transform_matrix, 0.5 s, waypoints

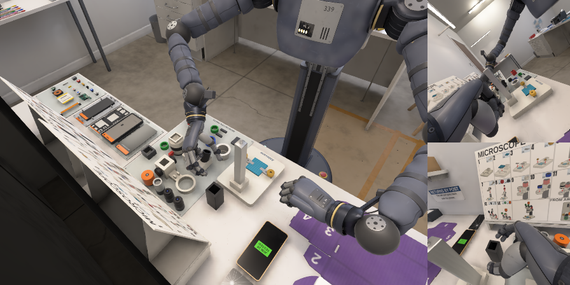R 604 -70 136, 7 73 -68, 100 -10 0, 55, tips 15 12 124, 24 82 126, 6 82 125, -10 40 66, -21 40 59. L 571 167 146, -11 -49 -87, 18 85 -50, 0, tips 21 -44 80, 18 -47 124, 6 -44 74, -10 -40 66, -22 -39 60. Base. Camera 942 232 754, -50 -42 -75, -59 80 -5
right matrix: 0.071 0.995 0.069 0.604 0.675 -0.099 0.731 -0.070 0.734 -0.005 -0.679 0.136; gripper: 0.055; thumb: 0.015 0.012 0.124; index: 0.024 0.082 0.126; middle: 0.006 0.082 0.125; ring: -0.010 0.040 0.066; little: -0.021 0.040 0.059
left matrix: -0.978 0.180 -0.109 0.571 0.210 0.847 -0.489 0.167 0.004 -0.501 -0.866 0.146; gripper: 0.000; thumb: 0.021 -0.044 0.080; index: 0.018 -0.047 0.124; middle: 0.006 -0.044 0.074; ring: -0.010 -0.040 0.066; little: -0.022 -0.039 0.060
base: 0.000 0.000 0.000

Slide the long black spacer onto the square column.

right matrix: 0.071 0.995 0.069 0.639 0.704 -0.099 0.704 -0.075 0.707 -0.001 -0.707 0.096
left matrix: -0.980 0.172 -0.100 0.571 0.199 0.850 -0.488 0.167 0.001 -0.498 -0.867 0.147; thumb: 0.022 -0.045 0.081; index: 0.017 -0.048 0.125; middle: 0.006 -0.043 0.074
base: 0.000 0.000 0.001
